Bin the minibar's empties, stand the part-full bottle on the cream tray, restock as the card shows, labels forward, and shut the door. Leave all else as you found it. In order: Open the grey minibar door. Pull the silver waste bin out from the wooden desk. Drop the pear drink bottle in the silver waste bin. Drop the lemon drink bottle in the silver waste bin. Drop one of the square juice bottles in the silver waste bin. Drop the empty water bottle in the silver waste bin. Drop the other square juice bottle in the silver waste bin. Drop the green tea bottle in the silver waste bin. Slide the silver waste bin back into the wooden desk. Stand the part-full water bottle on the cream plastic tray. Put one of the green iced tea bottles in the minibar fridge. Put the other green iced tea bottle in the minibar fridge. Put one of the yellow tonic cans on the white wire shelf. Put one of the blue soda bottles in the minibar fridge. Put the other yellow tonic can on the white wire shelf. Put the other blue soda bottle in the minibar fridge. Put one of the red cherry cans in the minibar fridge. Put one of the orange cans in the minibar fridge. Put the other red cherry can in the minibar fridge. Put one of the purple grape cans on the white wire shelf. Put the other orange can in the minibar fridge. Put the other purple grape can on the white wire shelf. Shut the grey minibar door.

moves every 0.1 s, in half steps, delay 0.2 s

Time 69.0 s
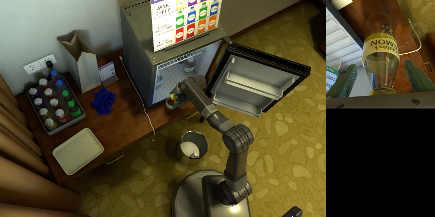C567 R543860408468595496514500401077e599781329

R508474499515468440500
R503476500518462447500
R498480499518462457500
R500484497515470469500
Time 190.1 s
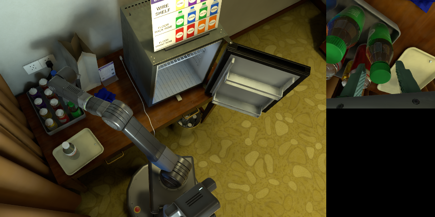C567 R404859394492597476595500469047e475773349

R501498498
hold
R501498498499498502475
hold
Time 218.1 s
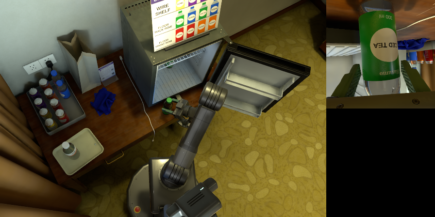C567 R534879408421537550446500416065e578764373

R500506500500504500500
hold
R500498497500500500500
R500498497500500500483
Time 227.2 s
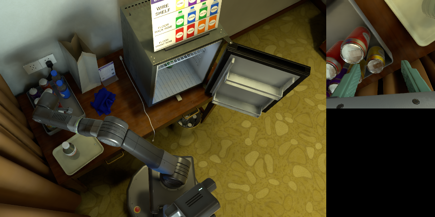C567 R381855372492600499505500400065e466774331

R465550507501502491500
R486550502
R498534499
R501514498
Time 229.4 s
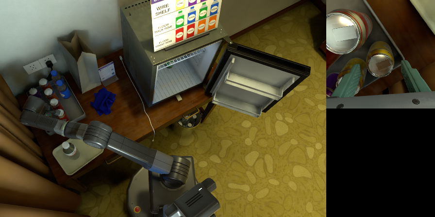C567 R373876375500600500504500400065e453795334

R501520498
hold
hold
hold
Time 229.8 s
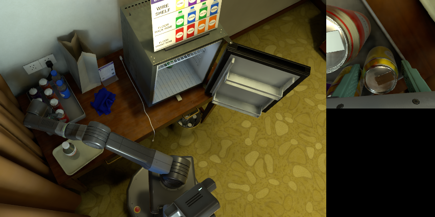C567 R373884375500600500504500400065e452797334

R503498500500500500481
hold
hold
hold
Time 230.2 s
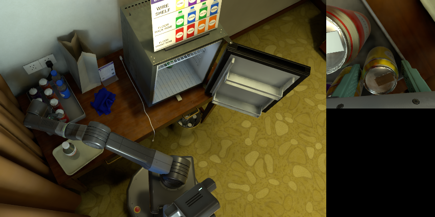C567 R373884375500600500504500400063e452797334

hold
R501498498500500500494
hold
hold
R503476500
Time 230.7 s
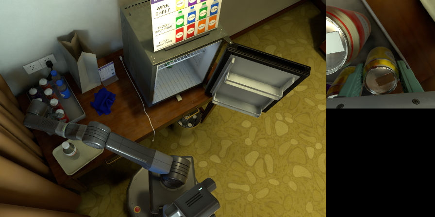C567 R373884375500600500504500400052e452797334

R503452500
R505428496502498501500
R510418490502494501500
R529418466500480500500
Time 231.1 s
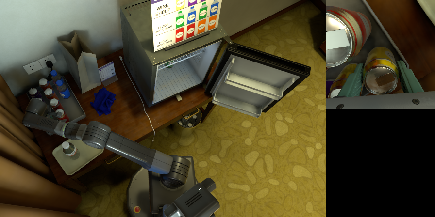C567 R373877375500600500504500400052e454793333

R551430443500468500500
R571446435500470500500
R585462443500480500500
R601486459498500499500
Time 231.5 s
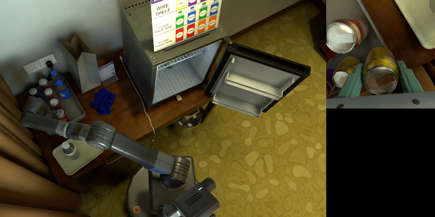C567 R380862366499600500521501402052e464775327

R616504475500518497500
R627512490500522497500
R632510498500516497500
R634506502500506497500
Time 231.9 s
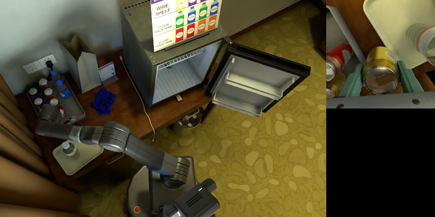C567 R403860358500600500518500402052e481758322

R633502503501496498500
R633498506501486498500
R633494506500480497500
R633492506500478497500
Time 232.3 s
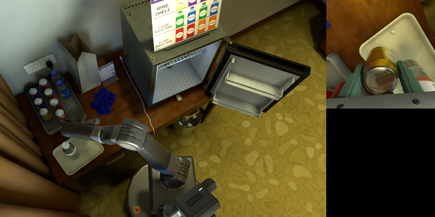C567 R432862359501600501516500401052e499747321

R631490505501476498500
R632490508501474498500
R632492511501474498500
R632496515501474498500
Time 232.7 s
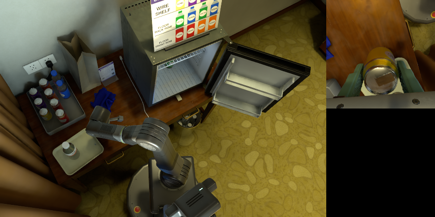C567 R460860360501600501533500406052e518739318

R629500523500476497500
R625506535500480497500
R620514546501482498500
R612524560500486500500
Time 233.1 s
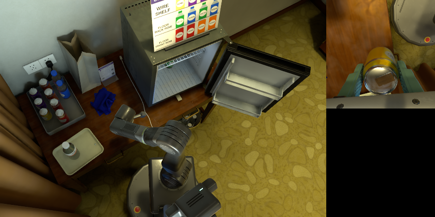C567 R488860364502600501549500413052e533736315

R602532575500492500500
R587540589
R575548598500502500500
R569550600500504500500
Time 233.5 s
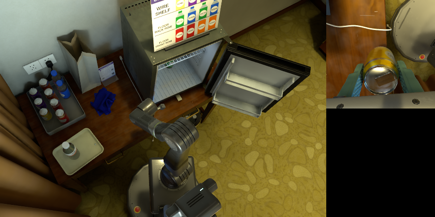C567 R512866377501600501556500417052e533737324

R560550594500504500500
R545548571500504500500
R529544545
R514534522
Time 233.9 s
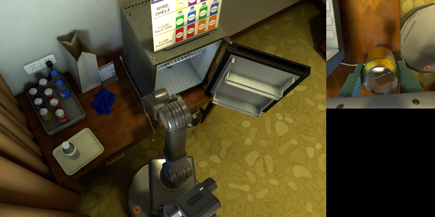C567 R526877396500600500554500416052e530743346

R504524508
R500512500
hold
hold
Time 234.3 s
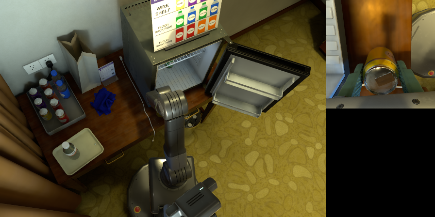C567 R528884401500600500554500416052e529747352

hold
R500498500500500500516
hold
hold
hold
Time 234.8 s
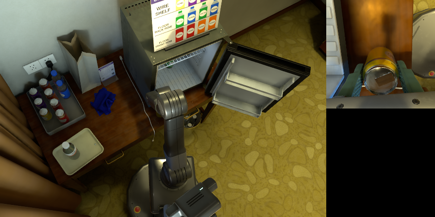C567 R528884401500600500554500416052e529747353

hold
hold
hold
hold
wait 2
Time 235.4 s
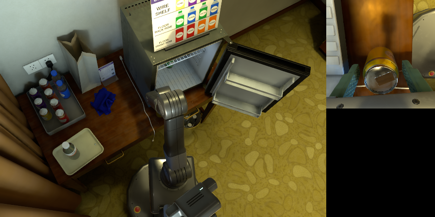C567 R528884401500600500554500416068e529747352

R500500497
hold
R501500498
hold
hold
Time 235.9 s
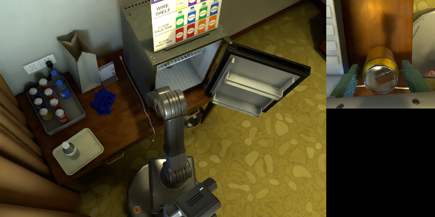C567 R528884401500600500554500416068e528747353

R501500498495510511500
R502502497487522525500
R504504498482532539500
R503502500481538548500
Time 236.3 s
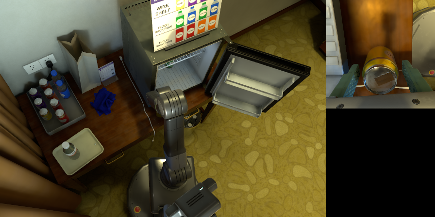C567 R528885400495600497549500413068e531747354

R500500500482542553500
R496498499484542557500
R494498498490542559500
R493496500494544560500
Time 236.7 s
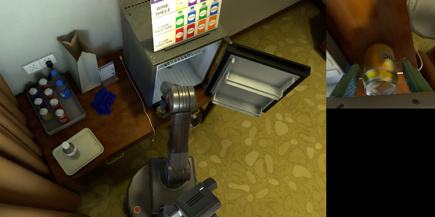C567 R528885400458590491522501402068e544751363

R490494500499544560500
R489494502504544560500
R489494502509542556500
R489492502511538550500
